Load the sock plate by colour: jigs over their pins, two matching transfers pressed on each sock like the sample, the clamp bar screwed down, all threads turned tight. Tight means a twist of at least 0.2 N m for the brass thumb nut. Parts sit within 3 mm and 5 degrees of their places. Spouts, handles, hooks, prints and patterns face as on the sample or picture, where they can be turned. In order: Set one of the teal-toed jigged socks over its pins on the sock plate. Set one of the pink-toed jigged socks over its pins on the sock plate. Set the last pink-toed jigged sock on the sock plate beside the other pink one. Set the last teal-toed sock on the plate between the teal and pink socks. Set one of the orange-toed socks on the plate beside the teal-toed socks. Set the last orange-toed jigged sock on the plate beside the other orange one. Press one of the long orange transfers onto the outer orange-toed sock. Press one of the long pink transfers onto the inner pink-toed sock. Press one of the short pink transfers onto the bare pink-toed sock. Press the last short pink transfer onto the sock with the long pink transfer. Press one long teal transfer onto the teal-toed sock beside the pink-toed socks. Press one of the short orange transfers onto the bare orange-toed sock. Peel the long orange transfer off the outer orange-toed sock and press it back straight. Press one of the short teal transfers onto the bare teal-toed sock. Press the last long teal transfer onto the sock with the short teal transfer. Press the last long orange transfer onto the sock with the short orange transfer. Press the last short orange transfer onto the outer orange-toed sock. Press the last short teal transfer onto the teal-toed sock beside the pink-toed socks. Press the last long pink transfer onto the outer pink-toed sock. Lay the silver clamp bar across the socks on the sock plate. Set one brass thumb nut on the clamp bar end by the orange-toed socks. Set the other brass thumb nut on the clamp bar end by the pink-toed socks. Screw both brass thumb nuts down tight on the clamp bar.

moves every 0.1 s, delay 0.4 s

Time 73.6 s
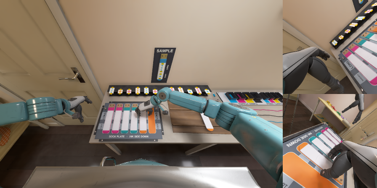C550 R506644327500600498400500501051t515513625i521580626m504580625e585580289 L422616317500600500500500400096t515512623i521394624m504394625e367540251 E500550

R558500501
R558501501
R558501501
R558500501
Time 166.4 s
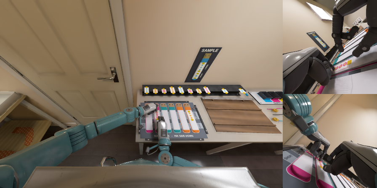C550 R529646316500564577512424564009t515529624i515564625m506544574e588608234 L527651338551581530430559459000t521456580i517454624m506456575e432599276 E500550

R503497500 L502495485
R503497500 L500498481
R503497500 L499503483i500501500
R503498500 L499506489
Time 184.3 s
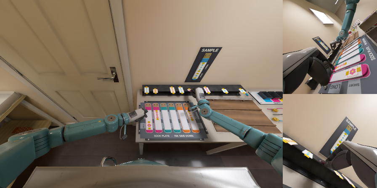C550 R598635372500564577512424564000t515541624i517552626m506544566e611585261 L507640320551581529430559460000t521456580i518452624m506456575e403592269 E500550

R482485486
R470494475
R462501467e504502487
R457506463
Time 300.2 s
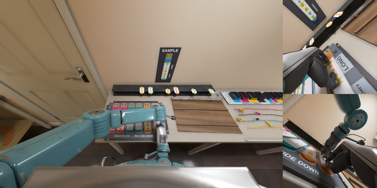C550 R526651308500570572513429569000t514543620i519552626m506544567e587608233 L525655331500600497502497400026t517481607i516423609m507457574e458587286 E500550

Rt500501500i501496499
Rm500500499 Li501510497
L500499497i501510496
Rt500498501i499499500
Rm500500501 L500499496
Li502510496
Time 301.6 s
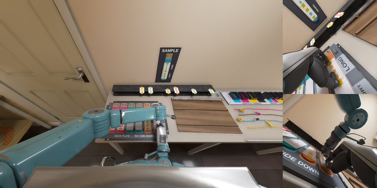C550 R526651308500570572513429569000t514542620i518553626m506544567e587609233 L525653332500600497503497400025t517480607i516425607m507457574e458586287 E500550

Rt500498501i500499500 L501502495i501510498
Rm500500501 L501503496
L501505496
Rt500501500i500497499m500500501 L501505498i501505499
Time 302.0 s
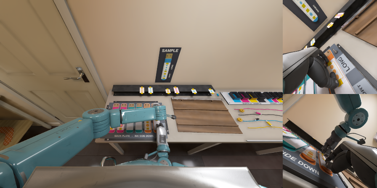C550 R526651308500570572513429569000t514543620i519553626m506544566e587609233 L525653332500600497503497400024t517480607i516425607m507457574e458586287 E500550

R500499500m500500499 L500502503i499494502
R500495500i500497499 L500501504i499492502
R501492499t500499500i499501500 L500499504
R501490498501500500500t500499500m500500501 L500497503
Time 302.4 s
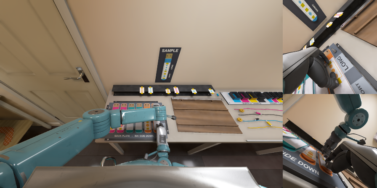C550 R526651308500570572513429569000t514542621i519553626m506544566e587609233 L526654331500600496502496400020t517480607i518433605m507457574e458587287 E500550

R500491496503500500500 L500496502
R501495492505500500500m500500502 L500495501
R501500490505500500500 L500496500
R501503491505500500500
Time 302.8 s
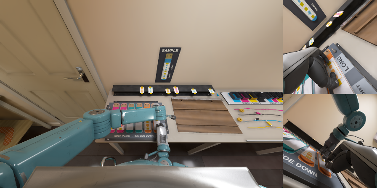C550 R526649308500570572513429569000t514541621i519551626m506544566e588608233 L526655332500600496502496400023t517480607i517427607m507457574e458587286 E500550

R500505494504500500500 L500500497
R500508497 L500501492502500500500
R500509499 L501501488503500500500
R500509500 L501501486503500500500
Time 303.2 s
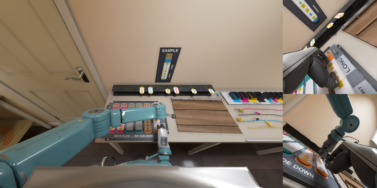C550 R527647305500566575513425565000t513540621i518550625m506544567e589608231 L526653333500600497502497400024t517480607i517426607m507457574e458586287 E500550

R500507500 L501502485503500500500
L501502485503500500500
Rt501502500i501498500 L501502488
Rt501501500m500500498 L501502491501500501500
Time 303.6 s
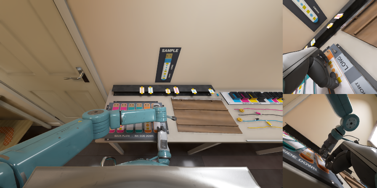C550 R527650303500563578513423563000t513540621i518551625m506544568e587609230 L526653329500600499502499400024t517480607i517426607m507457574e457588286 E500550

L501501494501500501500
Rm500500498 L501500497501500500500
Rm500500498
hold
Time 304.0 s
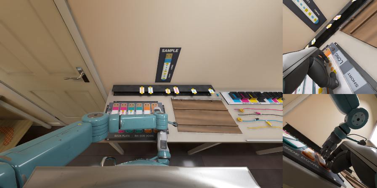C550 R527651303500563578513423562000t514543621i518552626m506544568e587609231 L526654324500600503502503400024t517480607i517426607m507457574e456590284 E500550

hold
Rt500499500i500497499 L499500501
L499501503e500497503
L499502504
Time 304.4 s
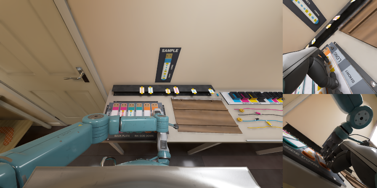C550 R527651303500563578513423563000t514544620i519553626m506544565e587609230 L526654323500600504502504400024t517480607i517426607m507457574e456590284 E500550

L499503504
L499503503
L499503501
L500503500
L500503500
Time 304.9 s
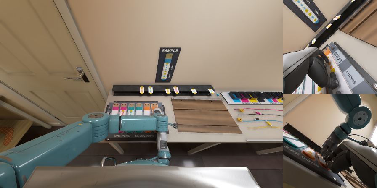C550 R527651303500563578513423563000t514543620i519552626m506544564e587609230 L526654324500600504503504400024t517480607i517426607m507457574e456590284 E500550

R500500500 L500500500i500499500
Lt500501500
hold
hold
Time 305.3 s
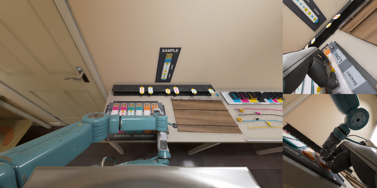C550 R527651303500563578513423562000t514543620i519552626m506544564e587609231 L526655324500600504502504400024t516480606i517426607m507457574e456590284 E500550

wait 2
L500500501
L500501501
Rt500497501i499500500 L500501502t501500500
Rt500499501i500499500m500500502 L500501503
Rt501500500i500497499m500500501 L500501504
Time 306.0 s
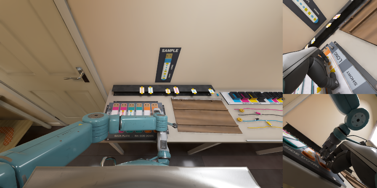C550 R527651303500563578513423563000t514543620i519552626m506544564e587609230 L526655324500600504502504400025t516481606i517425607m507457574e456590284 E500550

L500501504t501499500
Rm500501499 L499501505
Rt500497501i499500500m500501500 L499501506
Rm500500501
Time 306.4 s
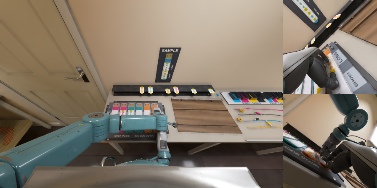C550 R527651303500563578513423563000t514543620i519553626m506544565e587609231 L526655325500600504502504400026t517482606i517425607m507457574e456590284 E500550

Rm500499502 Lt500498500
Rt501500500i501496499 Lt500497499
Rt501501500m500500499
hold
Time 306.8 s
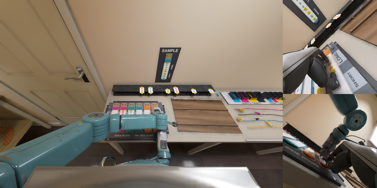C550 R527651303500563578513423563000t514543620i518553626m506544566e587609231 L526655326500600503502503400026t517482607i517425607m507457574e457589285 E500550

Rt500498501i499500500 Lt500496499
Ri499500500m500500501 L499500504
L499500505
Rt501501500i501496499 L499499506
Rm500500499 Lt500495498
L499499506
Rt500498501i499499500 Lt500494498
Rm500500501 L499499506
Lt500494497
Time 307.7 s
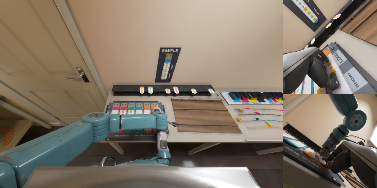C550 R527651303500563578513423563000t514543621i519552626m506544566e587609231 L526655326500600503502503400027t517483607i517425607m507457574e457589285 E500550

Rt501501500i501497499
Rm500500499
Rt500498500i501500500 Lt500493496
Ri499501500m500500501
Ri499501500 L499498507
Rt501500500i500499500 L499497508t501494496
Rt501501500i501498500m500500499
L499497508
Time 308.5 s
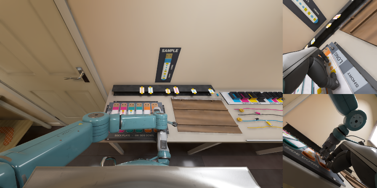C550 R527651303500563578513423563000t514542621i519551626m506544565e587609231 L526655326500600503502503400025t518481607i517425607m507457574e457589285 E500550

Rt500498501i499501500
Ri499501500 Lt501494495
Rm500500501 Lt501495495
Rt501500500i501498500
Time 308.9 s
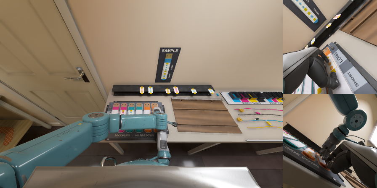C550 R527651303500563578513423563000t514542620i519552626m506544567e587609231 L526655326500600503502503400025t518481607i517425607m507457574e456589285 E500550

Rm500500499 L500497509
L500495509
L499494509
L499494510
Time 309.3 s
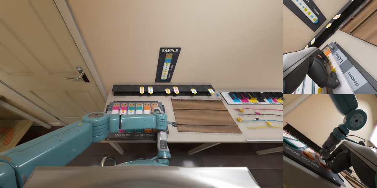C550 R527651303500563578513423562000t513542621i519551626m506544566e587609231 L526655326500600503502503400024t519480607i517425607m507457574e456589285 E500550

Rt500497501i499501500 L499495510
Rm500500501 L499496511t501497497
Rt500499500i499499499m500500502 L499499510t501499498
Rt501501500i500496499m500500501 L499502508
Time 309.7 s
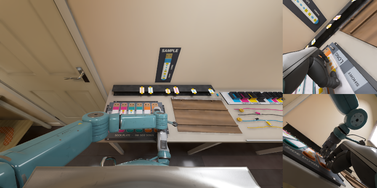C550 R527651303500563578513423563000t514543620i520552626m506544565e587609231 L526654326500600503502503400024t519480605i517425607m507457574e456589286 E500550

Rm500500499 L499504504t502504501
Lt502505502
Lt502506502
Rt500498501i499500500 Lt501507502
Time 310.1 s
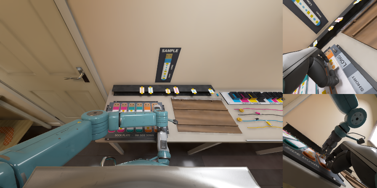C550 R527651303500563578513423563000t513542620i519553626m506544566e587609231 L526650328500600504502504400019t519475603i517425607m507457574e456588287 E500550

Rm500500501 Lt501506502
Ri501500500m500500502 Lt502506501
R501498501t500495501i500502500m500500504 Lt502504501
R502494500t500490502i499508502m500500506
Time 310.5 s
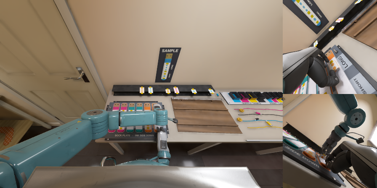C550 R527651303500563578513423563000t514543620i519552626m506544565e587609231 L526650329500600504502504400021t519477604i517425607m507457574e456588287 E500550

R503489500t500487502i498513502m500500506 Lt501500499
R504486500500499501500i498514502m500500505 Lt501498499
R506486502498497504500t501495501i498509500
R509489504497494506500t501499501i498506500 Lt501497498
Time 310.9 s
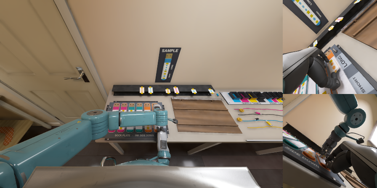C550 R527650303500563578513423563000t513540621i519552626m506544568e588609230 L526651328500600503502503400028t520484607i517425607m507457574e456588286 E500550

R511493506495491508500i498504499 Lt501497498
R512496508494489510500i499504499 Lt502496498
R513497509494489511500i499504499
R513496509494489511500t501501500i500504499
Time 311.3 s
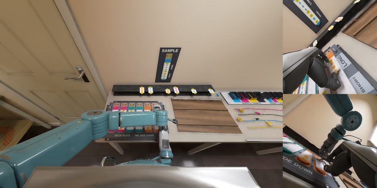C550 R529645303495565576514425565008t514529623i517562628m506544574e594606230 L526651328500600503502503400028t520484607i517425607m507457574e456588287 E500550

R513496508494489511500t501502501i499504499
R512497509494489510500i500502498 Lt501499499
R510498512494489510500i500499498
R507499514494488511500
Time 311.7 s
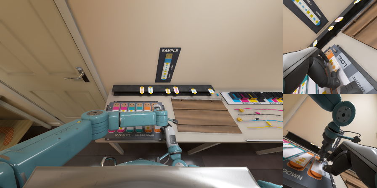C550 R533643306475568569513432572007t514530624i516561628m506544574e607598234 L526650328500600503502503400025t520481606i517425607m507457574e456588287 E500550

R505501517493488511500
R502502519493489511500 Lt501500500
R501502519494489511500
R500502519494489511500 Lt501501500
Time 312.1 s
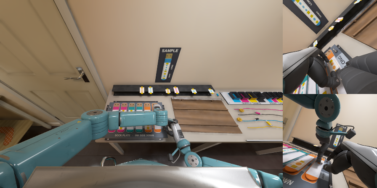C550 R536642309457569558511440579007t515531625i515563626m506544574e614591237 L526650328500600503502503400024t520480605i517425607m507457574e456588287 E500550

R501503520493489510500
R501503520493489510500 Lt501501500
R501502517494491509500
R500502513495493507500 Lt501500500
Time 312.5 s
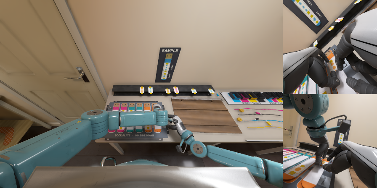C550 R537642315437565543506448585006t515532625i516562625m506544574e618586243 L526650328500600503502503400024t520480605i517425607m507457574e456588287 E500550

R500501508497496505500 Lt501500500
hold
R500501501499499501500
Lt501499500
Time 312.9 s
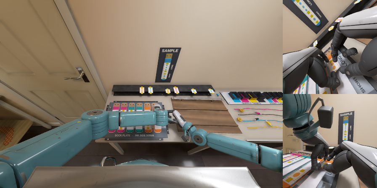C550 R536643322422557526498457590006t515532625i516562625m506544574e617583254 L526650328500600503502503400025t520481606i517425607m507457574e456588287 E500550

R500500502500500500500
hold
hold
R500503501 L499503504t501498499
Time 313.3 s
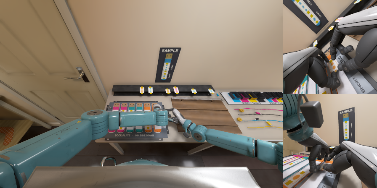C550 R536643324420555522497459591006t515532625i516562625m506544574e617583255 L526650328500600503502503400026t520482606i517425607m507457574e456588287 E500550

R499505502 L499502505
R497508503 L498501506t500497499
R497508503500499499500 L498502507t500498500
R497509503 L498502506
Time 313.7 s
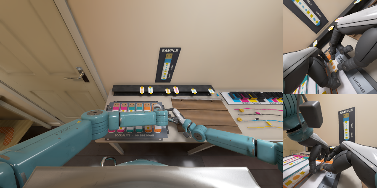C550 R536643324420555522497459591006t515532625i516562625m506544574e617583255 L526650328500600503502503400026t520482606i517425607m507457574e456588287 E500550

R497508503 L498502505
R497506502
R498503501 Lt500500501
R500502501 Lt499501501
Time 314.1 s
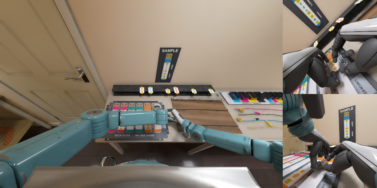C550 R535646324420556522496459591006t515532625i516562625m506544574e614585257 L526649330500600504502504400024t520480605i517425607m507457574e456587287 E500550

hold
Lt498502501
hold
hold
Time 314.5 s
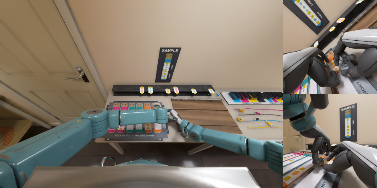C550 R534648325420556521496459591006t515532625i516562625m506544574e613586257 L526649330500600504502504400023t520479605i517425607m507457574e456587287 E500550

R499501501498500500500t500503499i500499500 Lt498502501
R497502501496500500500t501507498i501495499m500500499
R495503502494500499500t500502500i500499500m500499500 Lt498502501
R494504503493500499500t500506498i500495498m500500499 Lt498501501
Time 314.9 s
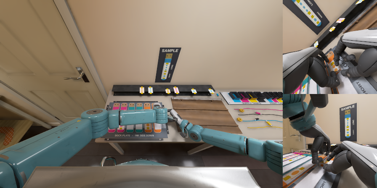C550 R534648325420556521496459591006t515532625i516562625m506544574e613586257 L526649330500600504502504400024t519480606i517425607m507457574e456587287 E500550

R494503504492500500500t499497501i499502501m500500501
R494503503493500500500t500500501i500500501
R496503502495500500500t500496501i500499501
R496503501496499500500t499497501i500496500 Lt499501501
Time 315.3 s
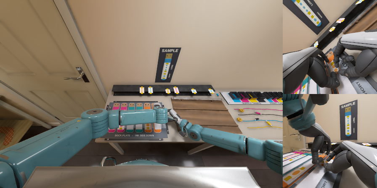C550 R533649325420557519495464593000t516536623i516559625m506544574e613586258 L526649330500600504502504400025t518481606i517425607m507457574e456587287 E500550

Ri500495500
Ri500495500
Ri501495500 Lt500500501
Rt500501500i501498499 Lt501500501
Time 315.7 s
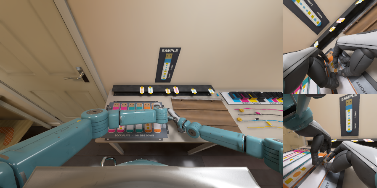C550 R531650326420559513495473596000t516536624i516558625m506544574e612586260 L526649330500600504502504400025t517481606i517425607m507457574e456587287 E500550

Rt500506498i501494497m500500498
Rt501514496i502488495m500500497
Rt501516495i502487495m500500497 Lt501500501
Rm500500497
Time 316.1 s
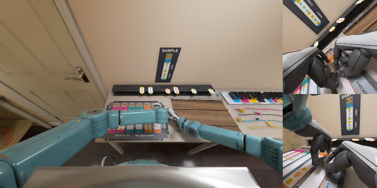C550 R531650326420559511495474597000t515535624i516553626m506544574e612586260 L526649330500600504502504400025t516481606i517425607m507457574e456587287 E500550

Rt501513496m500500497 Lt501500501
Rm500500497
Rm500500497
Rm500500497 Lt502501501
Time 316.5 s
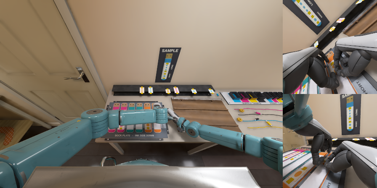C550 R530650326420559511495474597000t515539623i517549624m506544572e612586260 L526649330500600504502504400025t517481606i517425607m507457574e456587287 E500550

hold
R500501501m500500497
hold
Lt501501502
Rm500501498
